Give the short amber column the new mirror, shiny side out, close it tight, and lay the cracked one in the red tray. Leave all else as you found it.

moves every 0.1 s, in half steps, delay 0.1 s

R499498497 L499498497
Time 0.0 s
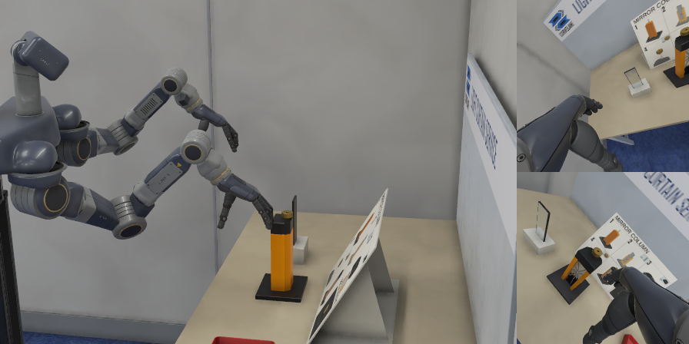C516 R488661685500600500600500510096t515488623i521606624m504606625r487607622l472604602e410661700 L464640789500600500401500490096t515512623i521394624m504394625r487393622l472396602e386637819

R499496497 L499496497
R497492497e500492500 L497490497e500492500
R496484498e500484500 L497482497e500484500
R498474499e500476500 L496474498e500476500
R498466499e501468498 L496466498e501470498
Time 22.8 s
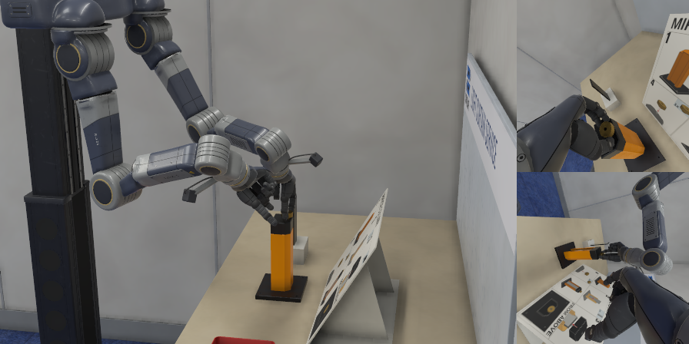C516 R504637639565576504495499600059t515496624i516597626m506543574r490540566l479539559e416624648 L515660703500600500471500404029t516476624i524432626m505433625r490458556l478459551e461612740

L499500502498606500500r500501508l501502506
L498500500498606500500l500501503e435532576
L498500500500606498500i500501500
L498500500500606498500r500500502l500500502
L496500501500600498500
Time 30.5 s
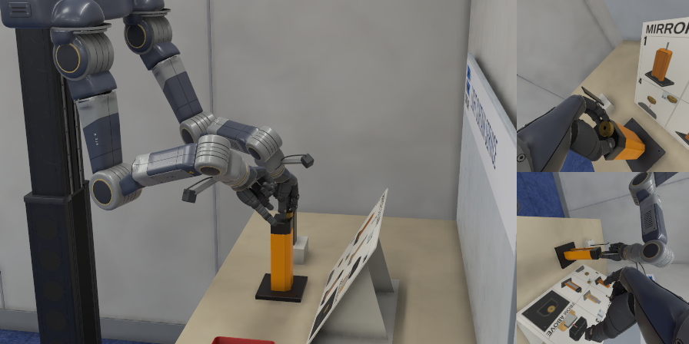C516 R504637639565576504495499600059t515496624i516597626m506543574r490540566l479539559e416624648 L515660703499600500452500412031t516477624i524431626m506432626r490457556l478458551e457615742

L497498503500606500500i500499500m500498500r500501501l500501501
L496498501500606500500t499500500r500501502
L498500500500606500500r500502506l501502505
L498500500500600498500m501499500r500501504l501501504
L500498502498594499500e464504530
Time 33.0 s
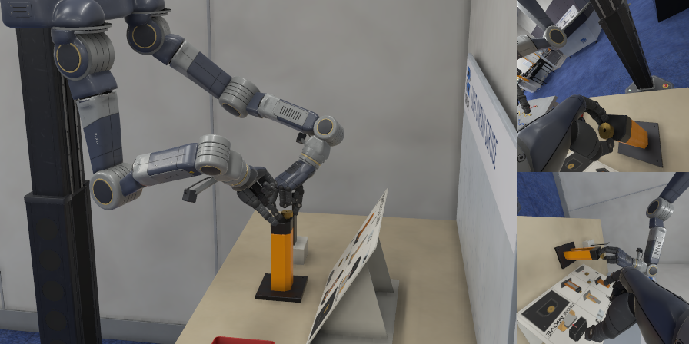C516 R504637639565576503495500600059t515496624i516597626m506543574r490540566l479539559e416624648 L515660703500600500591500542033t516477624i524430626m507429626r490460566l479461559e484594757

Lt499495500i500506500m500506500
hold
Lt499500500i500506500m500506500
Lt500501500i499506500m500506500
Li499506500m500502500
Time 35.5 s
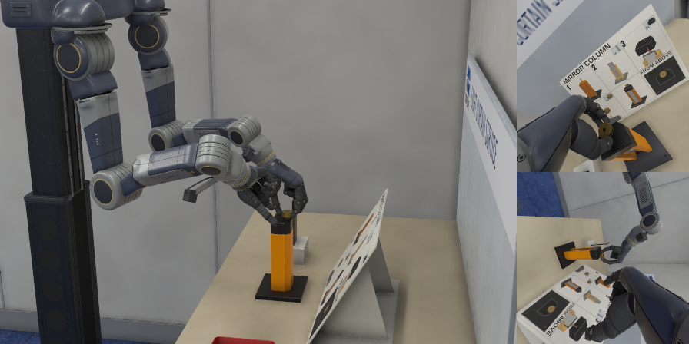C516 R504637639565576503495500600059t515496624i516597626m506543574r490540566l479539559e417624648 L516660703500600499400500501022t514473624i524436626m506435626r490458556l478458551e436624760

L494500501502398500500
L494500501502394501500
L494500500502392501500
L496498499502394501500
L496498499502394501500
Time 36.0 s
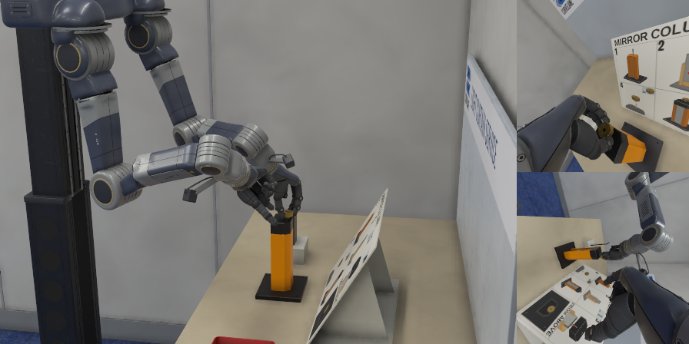C516 R504637639565576503495500600059t515496624i516597626m506543574r490540566l479539559e417624648 L516660703501600499437500422022t515473624i524436626m506436625r490458556l478458551e452619749

L494498500500398502500
L494498500500418500500
L494498500500440500500
L496498499498458500500
L496498499498474500500
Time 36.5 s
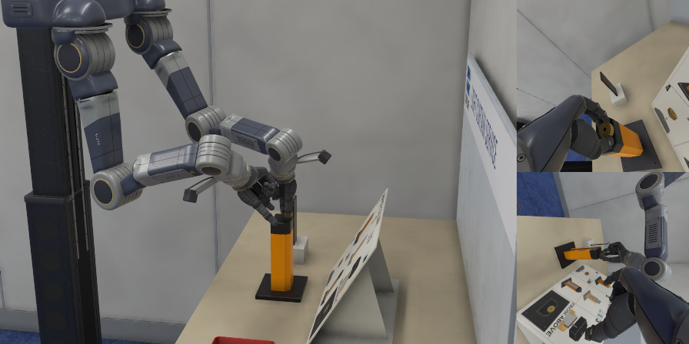C516 R505638639565576503495500600059t515496624i516597626m506543574r490540566l479539559e416624648 L516660703500600501509501400022t516473624i524436626m506436625r490458556l478458551e462608731

L496498499500488500500t500484496i498511497m500509497r500499499
hold
hold
L496498501500500500500
hold
hold
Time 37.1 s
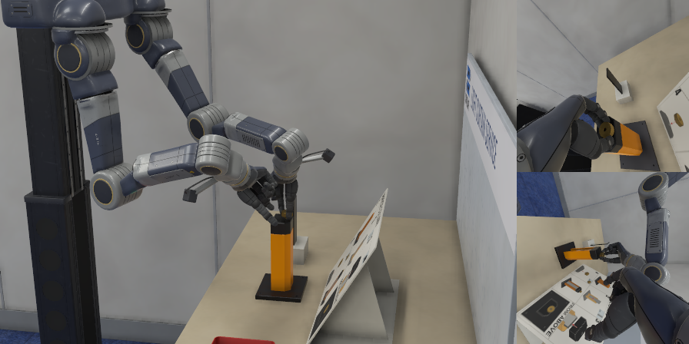C516 R504637639565576503495500600059t515496624i516597626m506543574r490540566l479539559e416624648 L516660703500600501518501402022t516473624i524436626m506436626r490457556l478458551e464606728

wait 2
L496498501498504500500t499491498i499506498m500505498
L496498499498510500500t500499500i500501500m500501500
L496500499498520500500t500501500i500499500m500499500
L498500500498534500500t500503500i500498500m500497500
L500500502498564499500t499504500i499497500m500496500
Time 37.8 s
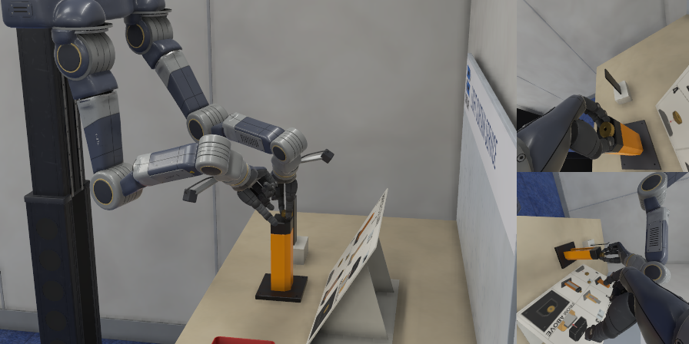C516 R504637639565576503495500600059t515496624i516597626m506543574r490540566l479539559e416624648 L515659703500600501512501401025t517474625i525434626m506435626r490457556l478458551e463607730

L500500502500592498500t499504500i499495500m500494500r500501502l500501501
L499500502500604500500t499501500i499495499m500496499r500501504l500501503
L499500502500606500500i499498499r500502507l501502506
R499498502 L499500502500606500500l500501504
L496500501500606500500i500501500
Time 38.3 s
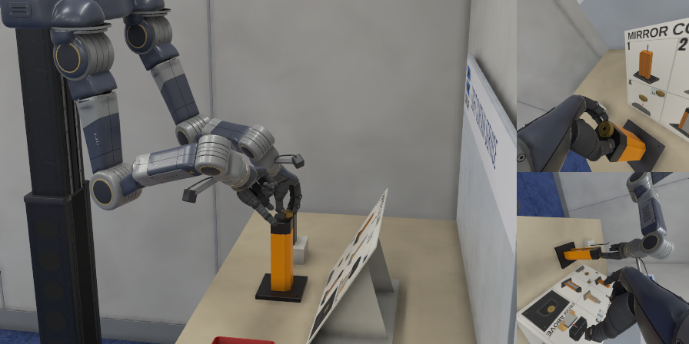C516 R504637639565576504495499600059t515496624i516597626m506543574r490540566l479539559e417624648 L515660703499600500436500423034t515478625i524428625m506429625r490459560l478460554e453618746

L496500501500606500500r500500502l500500502
L498498500498606499500r500500502
L499498502498600499500r500500502
L500498502500594498500r500500502l501500502e466504527
L500500502500596498500m500501500e501498535
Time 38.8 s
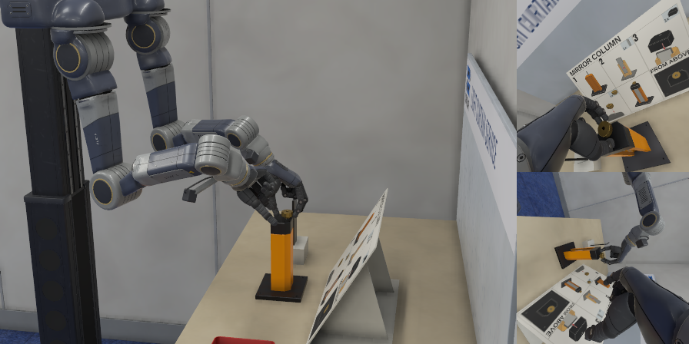C516 R504637639565576504495500600059t515496624i516597626m506543574r490540566l479539559e417624648 L515659703499600500401499511033t515477625i524429625m506429625r490460564l478460557e434624759

L500500502498600500500e530492544
L501502504498602500500l500501501
L499502504498604500500
L497500503499606502500
L499498504500606502500
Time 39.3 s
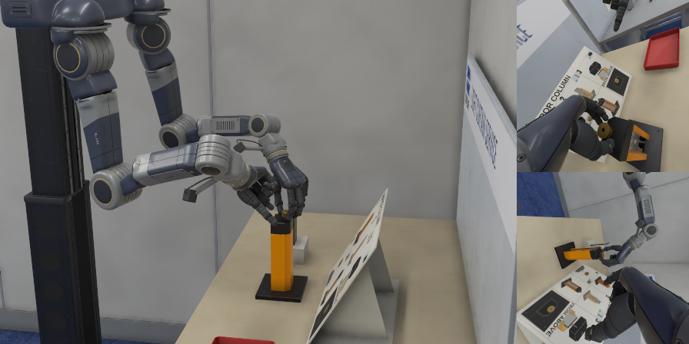C516 R504637639565576503495500600059t515496624i516597626m506543574r490540566l479539559e417624648 L515660703501600501451500587033t515477625i524429625m506430625r490460566l478461559e442622770

L500498502499606502500e618440518
L498496500499608502500e619428499
L500496500499606502500
L500496500499606502500
L498494499498594500500
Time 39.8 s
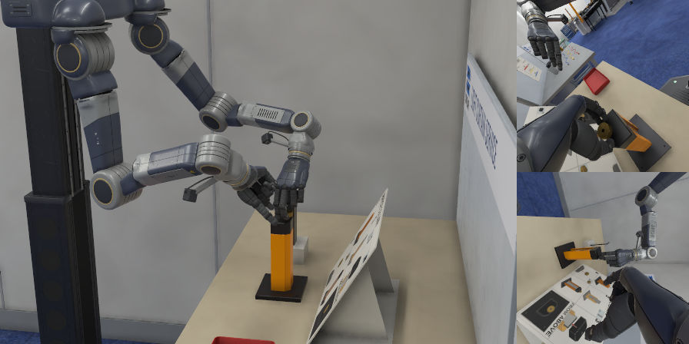C516 R504637639565576503495500600059t515496624i516597626m506543574r490540566l479539559e417623648 L515660703500600501547499588033t515477625i524429625m506430625r490460566l478461560e471606772

L498494499500572500500
L498496500500550500500
L499498502500534500500
L497498503500518500500
L497498503500506500500
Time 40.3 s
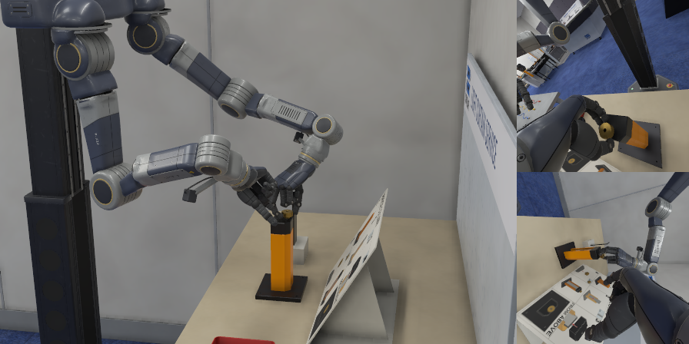C516 R504637639565576503495500600059t515496624i516597626m506543574r490540566l479539559e416624648 L515660703500600500590500545033t515477625i524429625m506430625r490460566l478461560e483595758

hold
hold
L498498500t500498500i500501500
Lt500494500i500505500m500504500
hold
Lt500499500i500505500m500504500
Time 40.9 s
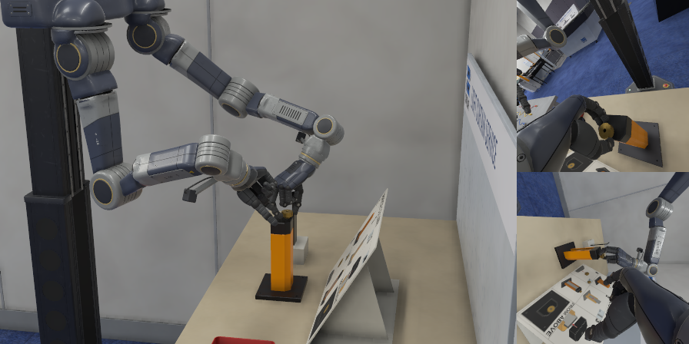C516 R504637639565576503495500600059t515496624i516597626m506543574r490540566l479539559e416624648 L515659703500600500591500542029t515475625i524432625m506432625r490460566l478461560e484594757

Li500505500m500504500
Li500505500m500504500
Li500500499m500505500
Lt500494499i499502499m500501500
Lt501487497i499505498m500503498r500500498l501499498
Lt501484496i499507499m500504498r500500497
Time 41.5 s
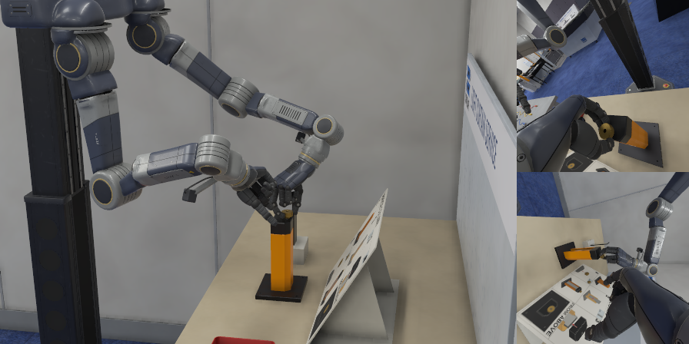C516 R504637639565576503495500600059t515496624i516597626m506543574r490540566l479539559e416624648 L515659703500600500591500542024t515475625i524436625m506436625r490460565l478461559e484594757

Lt501488497i499506499m500504498l501499497
L496498501500492500500t501487497i499507498m499505498r500500497
L496498501500476500500r500500497l500500498e495508522
L496500501500448500500l500500498
L498500500500420500500r500500497l500500498
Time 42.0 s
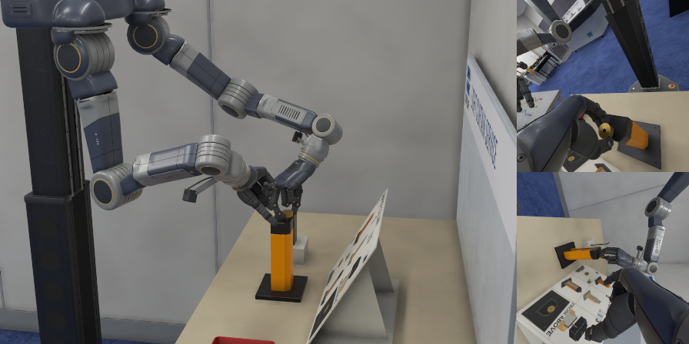C516 R504637639565576504495500600059t515496624i516597626m506543574r490540566l479539559e416624648 L515660703500600500584500554023t515474624i524437625m506436625r490460561l479460556e483595760

L498500500500402500500
L497500503500396500500t502485496m500506498r500499497l500499498
L497500503500394500500t503483496i499508498l500499498e406560542
L498500500502392500500t504482495m500508497r500499498l500499498
L496500501502392500500r500499498l500499498
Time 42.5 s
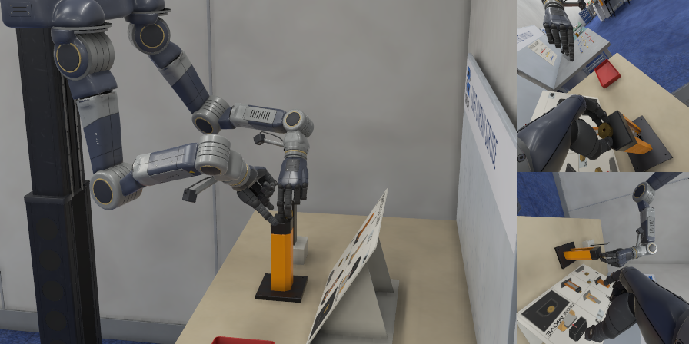C516 R504637639565576504495500600059t515496624i516597626m506543574r490540566l479539559e416623648 L516659703499600500496500600022t514473624i524437625m506436625r490459558l478459552e458614776

L496500501500394498500i498509497
L496500501502396500500r500499499
L496500501502396500500
L496500501502398500500e444520450
L496500501502398500500e469512452
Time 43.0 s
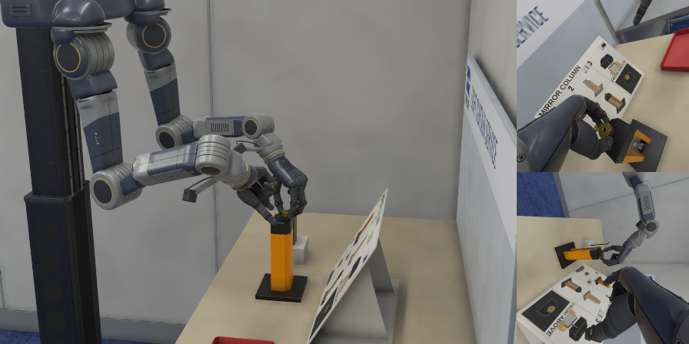C516 R504637639565576503495500600059t515496624i516597626m506543574r490540566l479539559e417623648 L516659703500600499420500560022t515473624i524436625m506436625r490458556l478458551e437623768

L494500501502398500500e500504461
L494500501502402500500
L494500501502402501500
L496500501504398501500
L496500501504394501500t502485496i498511497m500509496r499499500
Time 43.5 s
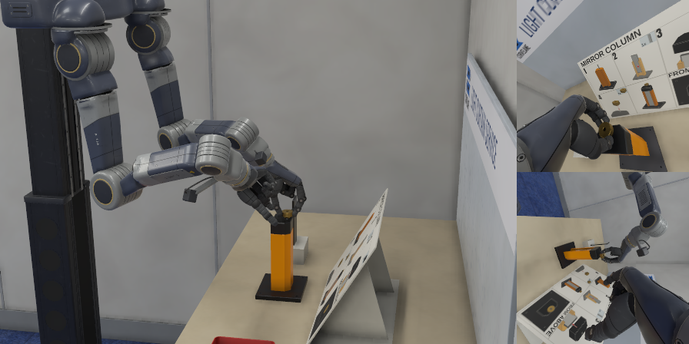C516 R504637639565576503495500600059t515496624i516597626m506543574r490540566l479539559e417624648 L516659703500600499408500461022t516472624i524436625m506436625r490458556l478458551e444622756

L496500501502392501500
L496500501500392500500
L496498499500394500500
L494498500500400502500
L494498500500420502500
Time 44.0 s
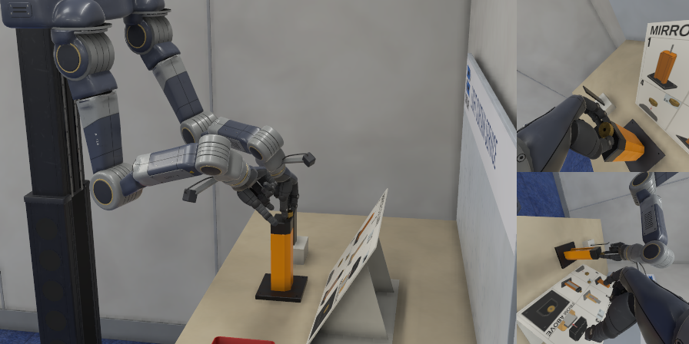C516 R504637639565576503495500600059t515496624i516597626m506543574r490540566l479539559e417624648 L516659703500600500482500402022t516473624i524436625m506436624r489457556l478458551e460612736

L496498499500442500500
L496498499500460500500t499484496
L496498501498476500500
L496498501498490500500
hold
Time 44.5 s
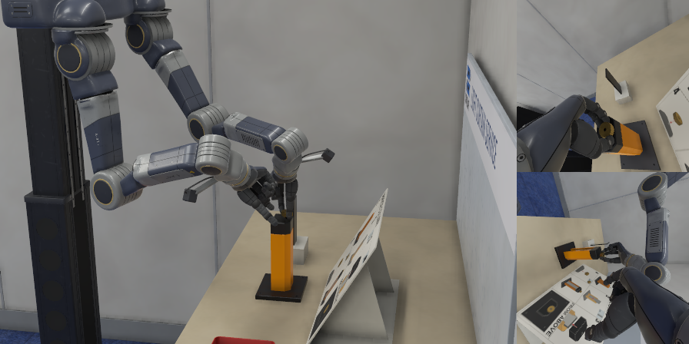C516 R504637639565576503495500600059t515496624i516597626m506543574r490540566l479539559e416624648 L516659703500600500517500401022t517473624i524436626m506436624r489457556l478458551e464606729

hold
L496498501500500500500
hold
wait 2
L496498501498504499500t499488497i498508498m500506498
L496500501498508499500t499496499i499503499m500502499
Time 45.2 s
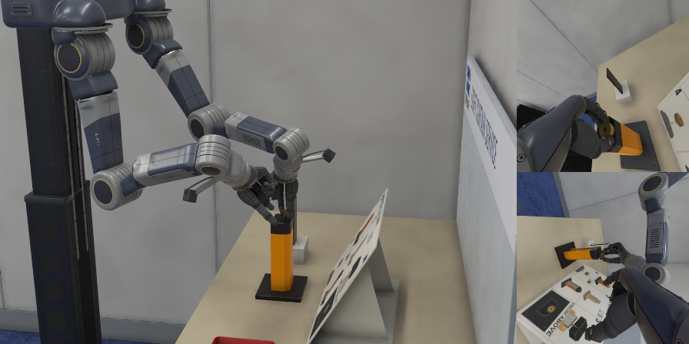C516 R504637639565576503495500600059t515496624i516597626m506543574r490540566l479539559e416624648 L516659703500600501518501402022t517473624i524436626m506436624r489457556l478458551e464606729

L496500499500518500500t500501500i500499500m500499500
L496500499500534500500t500502500i500498500m500498500
L498500500498564500500t500503500i500497500m500497500
L500500502498592500500t500504500i500497500m500496500
L501500504500606498500
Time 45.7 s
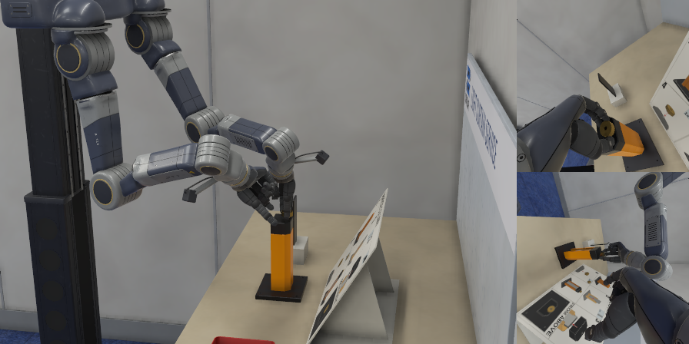C516 R504637639565576504495499600059t515496624i516597626m506543574r490540566l479539559e416624648 L515659703499600500490500400027t517475625i524432626m506434625r489457556l478458551e461610734

L500500502500608498500
L499500502500606500500t499500500i500499499r500501502l500501502
L499500502500606500500r501503504l500501503
L498500500498606500500i499499500r500502506l501502506
L496498501498606499500t499499500m500499500r500501503l501501504
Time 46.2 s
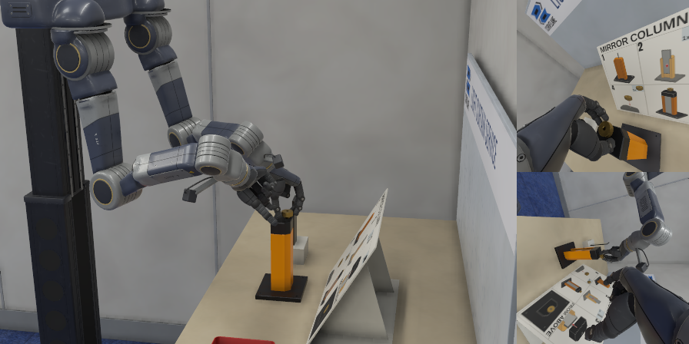C516 R504637639565576504495499600059t515496624i516597626m506543574r490540566l479539559e417624648 L515660703499600500411499455033t516478625i524430625m506431625r490459558l478459553e446622754

L498498500500600498500r500500502l500500503
L500498502500594498500i500501500r500500502l500500502e466504527
L500498502498596499500e499498537
L500500502498600500500r500500502e528492547
L499500504498602500500r500500502l501500501
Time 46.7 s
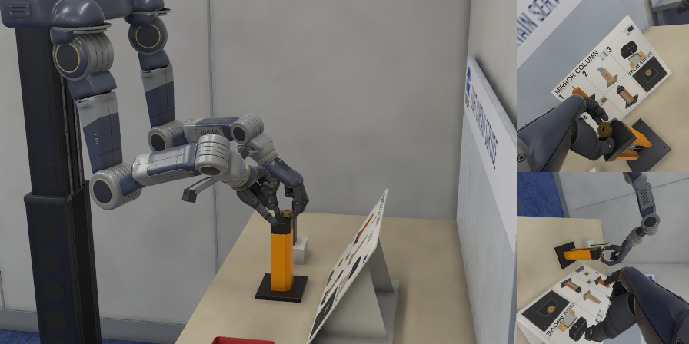C516 R504637639565576504495500600059t515496624i516597626m506543574r490540566l479539559e417624648 L515659702500600501411499545032t515477625i524429626m506430625r490460563l478460558e433624763

L499500504498604500500r500500502e576474547
L499500502498606500500r500500502
L497500505500606502500l500501501
L497498503500606502500
L498498500499608502500e616430495
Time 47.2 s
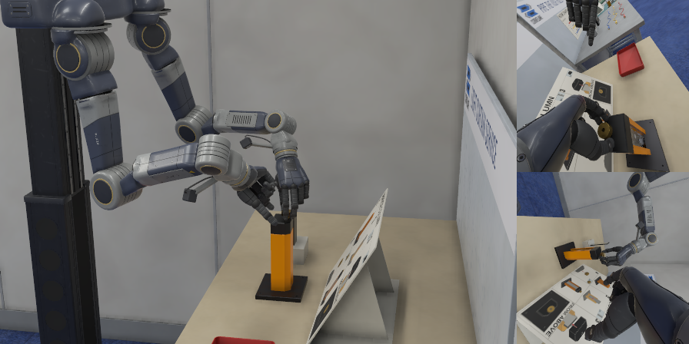C516 R504637639565576503495500600059t515496624i516597626m506543574r490540566l479539559e417624648 L515660703501600501488499599032t515477625i524430626m506430625r490460566l479460559e454616774

L500496500499608502500
L500496502500606502500
L498494499499592502500
L498494499498572500500
L498496500500550500500
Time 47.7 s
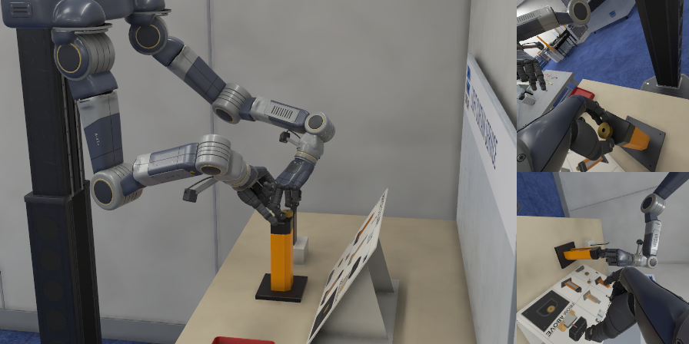C516 R504637639565576503495500600059t515496624i516597626m506543574r490540566l479539559e417624648 L515659703500600500579500561032t515477625i524430626m506430625r490460566l478461560e481597762

L497498503500534500500
L497498503500520500500
hold
hold
Lt500499500i500502500
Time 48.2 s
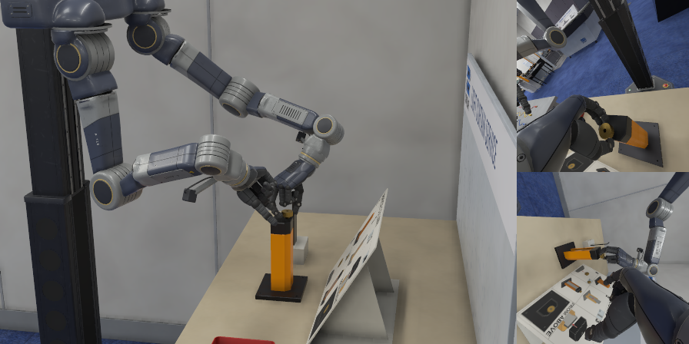C516 R504637639565576503495500600059t515496624i516597626m506543574r490540566l479539559e417624648 L515659703500600500591500542032t515477625i524430626m506430625r490460566l478461560e484594758

Lt500494500i500506500m500504501
hold
Lt499500500i500506500m500505500
Li500506500m500506500
Li500501499m500506499
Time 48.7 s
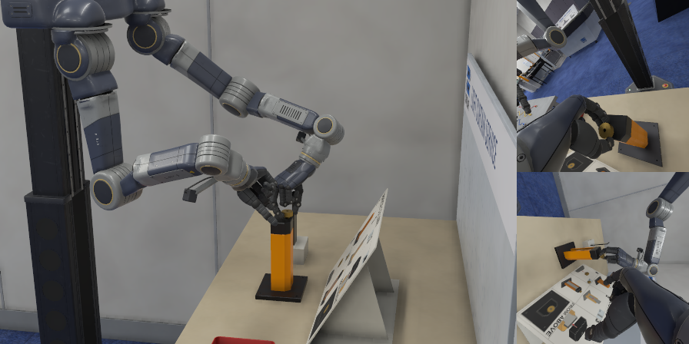C516 R504637639565576503495500600059t515496624i516597626m506543574r490540566l479539559e417624648 L515659703500600500591500542026t515476625i524436626m506435626r490460566l478461560e484594758

Li500500499m500503499
Lt501490498i499505499r500500499l501500499
Lt501483496i499508498m500504498r500500497l501500497
Lt501487497i499507498m500504498
Lt500487497i499507498m500505498r500500497l501500497
